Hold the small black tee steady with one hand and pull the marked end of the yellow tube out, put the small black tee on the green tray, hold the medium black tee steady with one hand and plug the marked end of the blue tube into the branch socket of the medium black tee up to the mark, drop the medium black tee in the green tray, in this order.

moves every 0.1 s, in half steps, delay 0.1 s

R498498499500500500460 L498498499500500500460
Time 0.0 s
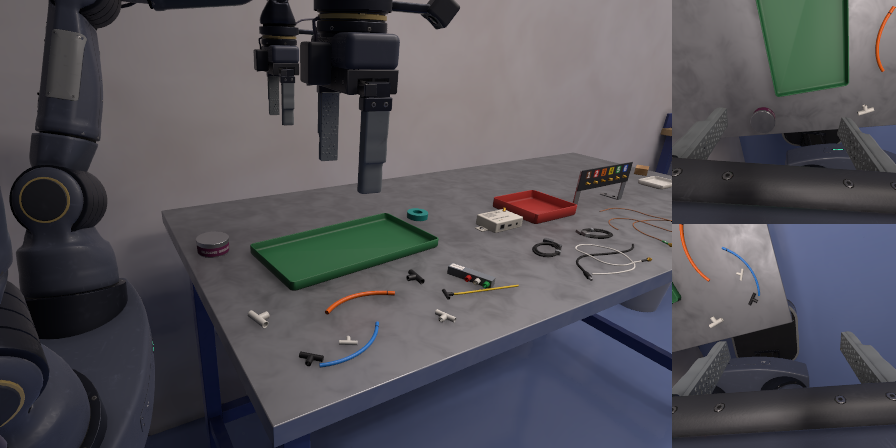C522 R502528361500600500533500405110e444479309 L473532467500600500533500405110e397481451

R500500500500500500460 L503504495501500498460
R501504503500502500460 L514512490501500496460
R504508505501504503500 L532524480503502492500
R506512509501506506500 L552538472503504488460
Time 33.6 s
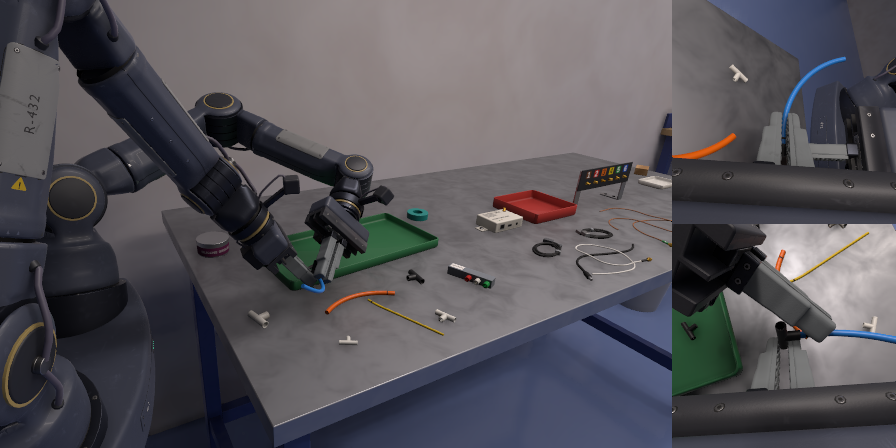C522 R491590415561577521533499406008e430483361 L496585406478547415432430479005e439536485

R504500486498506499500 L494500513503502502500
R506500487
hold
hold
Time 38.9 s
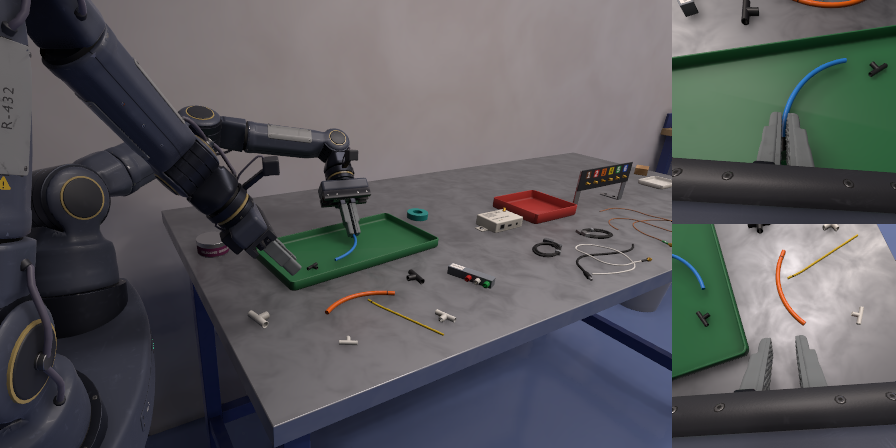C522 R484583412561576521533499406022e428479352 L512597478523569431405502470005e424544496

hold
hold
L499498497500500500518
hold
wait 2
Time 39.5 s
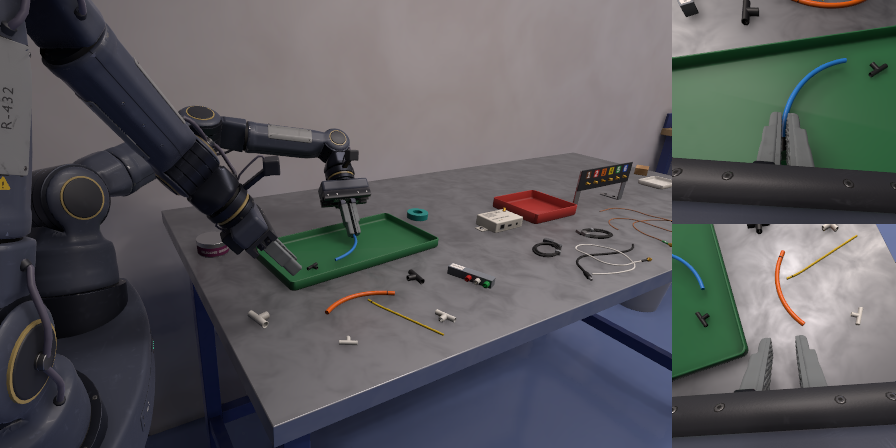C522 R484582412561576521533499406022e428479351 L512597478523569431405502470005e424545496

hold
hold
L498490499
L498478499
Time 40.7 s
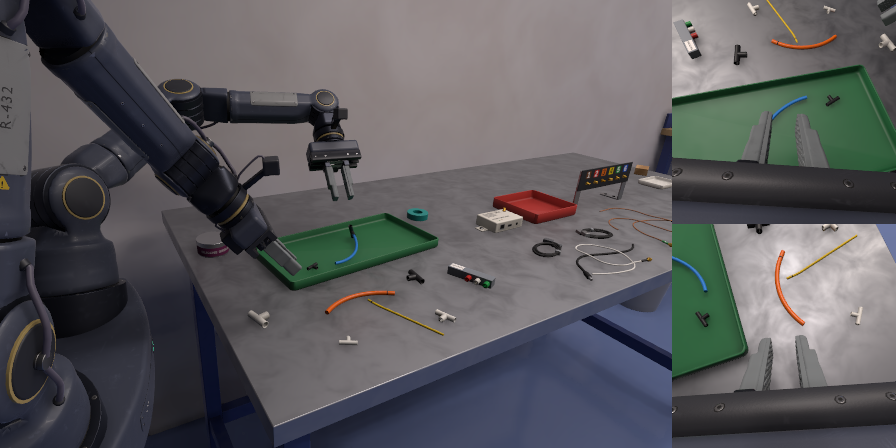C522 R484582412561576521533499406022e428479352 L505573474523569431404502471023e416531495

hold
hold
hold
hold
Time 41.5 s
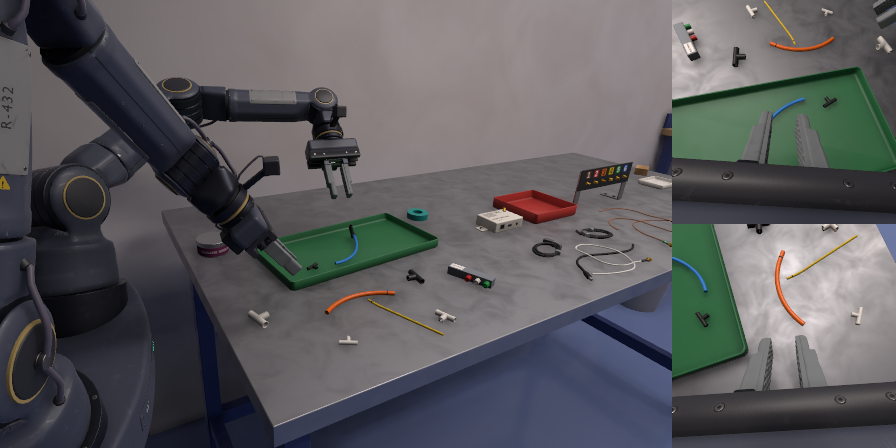C522 R484582412561576521533499406022e428479352 L504573474522569431404502471023e415530495

done
